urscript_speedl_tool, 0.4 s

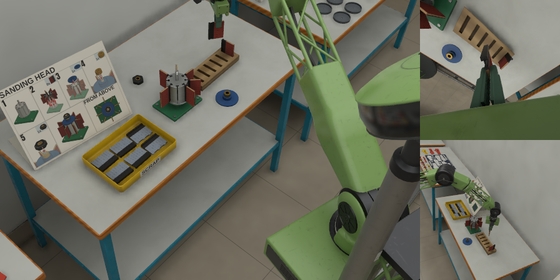R 65 1295 1703, 0 100 0, -28 0 96, 5. Base. Camera 1506, 2 76 66, 100 -3 0

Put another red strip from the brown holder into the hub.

speedl(in_tool([0.141, -0.072, -0.119, -0.02, 0.00, -1.67]), a=5)
rq_move(255)
set_base([0.000, 0.000, 0.000])
